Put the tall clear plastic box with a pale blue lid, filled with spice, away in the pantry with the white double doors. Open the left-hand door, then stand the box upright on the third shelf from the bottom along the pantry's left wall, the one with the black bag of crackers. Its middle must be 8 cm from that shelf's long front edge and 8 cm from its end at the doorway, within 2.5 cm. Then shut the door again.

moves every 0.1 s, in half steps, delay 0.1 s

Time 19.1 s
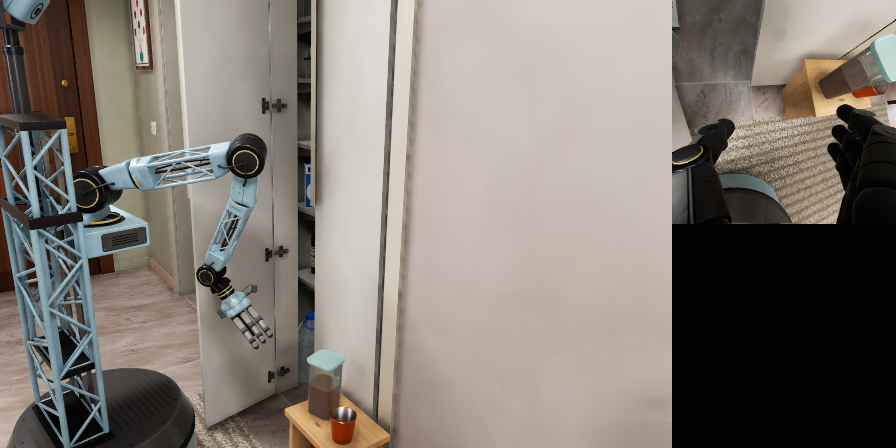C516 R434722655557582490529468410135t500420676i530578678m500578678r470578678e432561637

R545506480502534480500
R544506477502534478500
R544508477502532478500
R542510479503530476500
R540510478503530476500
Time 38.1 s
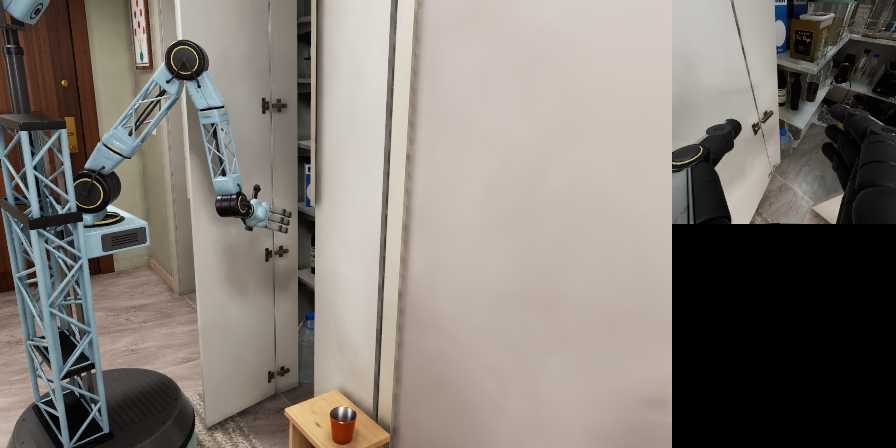C516 R436634705533543584592504462115t500429676i530569678m500568679r470568678e390492648

R439586445494496505500e560554501
R439586447494496505500e563560500
R438588449494496505500e563568506
R435588450494496505500e564576502
R434588454496496505500e566584509
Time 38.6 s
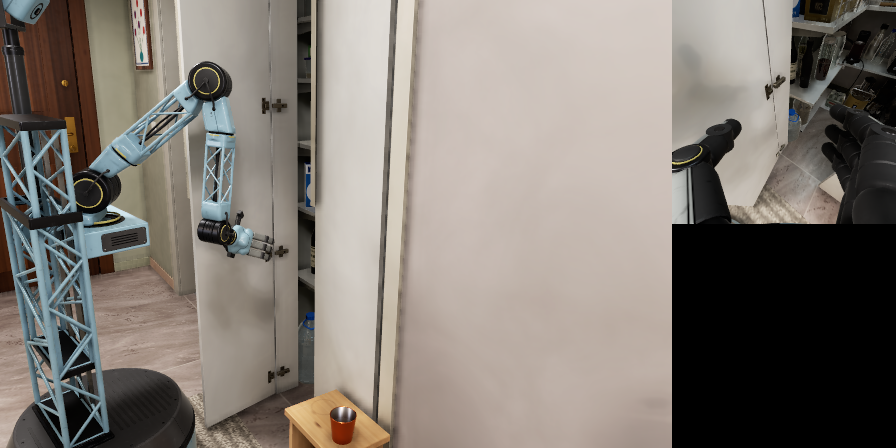C516 R421655691529547583593506465115t500429676i530569678m500568679r470569678e407509649

R433588458496496507500e565590505
R434590462494498507500e560596501
R436586469494498505500e556602523
R437580473494498505500e548604529
R437582480494498505500e546606515
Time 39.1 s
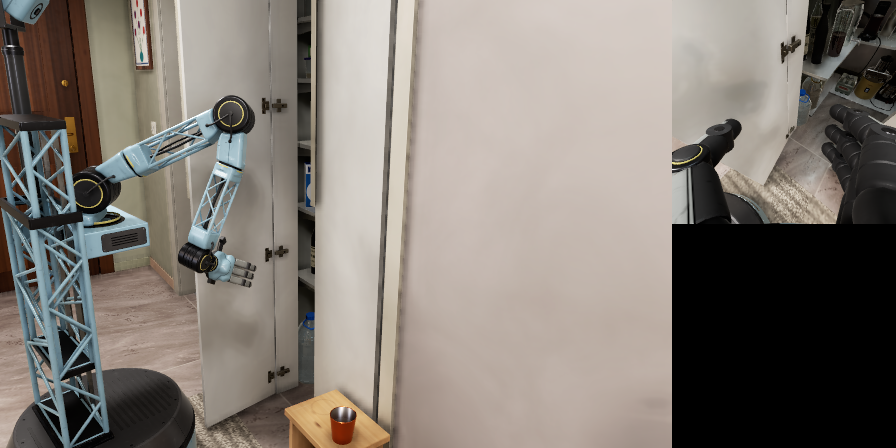C516 R405677681525551582594509467115t500429676i530569678m500568679r470569678e423536652

R432586484494500505500e543612496
R426592489494502507500e540622493
R426594497494502507500e533626495
R427588508494502507500e523624500
R431580515496502507500e517610507
